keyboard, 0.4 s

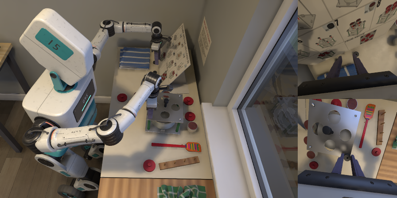R 53 997 692, 0 100 -1, 0 -1 -100, 27. L 114 1087 1209, 10 99 -4, -26 -1 -97, 44. Base. Camera 1172, 4 78 62, 100 -5 0

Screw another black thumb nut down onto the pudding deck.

R> f4 w3 x26 L> a13 f38 w54 i1 j5
